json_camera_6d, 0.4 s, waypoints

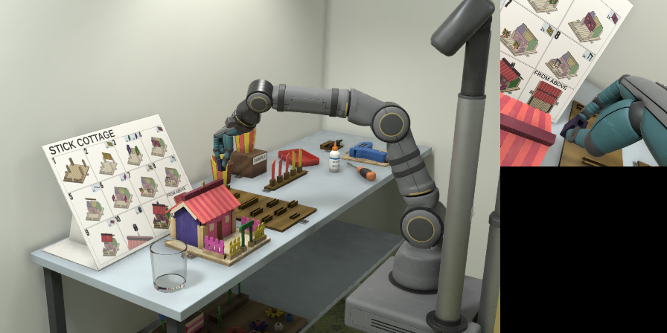R -72 -11 1611, -10 97 22, -63 -24 74, 1, tips 13 30 103, 13 51 105, 5 38 53. Base. Camera 653, 0 -95 -30
{"arm": {"position": [-0.072, -0.011, 1.611], "rotation": [-0.770, 0.061, -0.635, -0.630, -0.236, 0.740], "gripper": 0.001, "thumb": [0.013, 0.030, 0.103], "index": [0.013, 0.051, 0.105], "middle": [0.005, 0.038, 0.053]}, "base": [0.000, 0.000, 0.000]}

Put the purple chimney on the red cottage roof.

{"arm": {"position": [-0.116, -0.002, 1.544], "rotation": [-0.575, 0.108, -0.811, -0.814, -0.173, 0.554], "gripper": 0.000, "thumb": [0.019, 0.066, 0.080], "index": [0.022, 0.013, 0.079], "middle": [0.005, 0.038, 0.053]}, "base": [0.000, 0.000, 0.000]}
